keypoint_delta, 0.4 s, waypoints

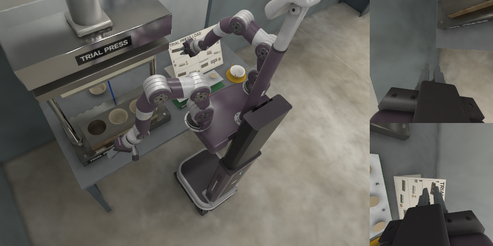R 53 1086 1176, -54 71 45, -55 -71 45, 15. L -278 1142 498, -67 70 -23, 66 71 24, 15. Base. Camera 2209, 6 85 52, 100 -7 0

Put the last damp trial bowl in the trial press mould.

R501500499499499501499499500 L501500499499499501499499501 B541492567
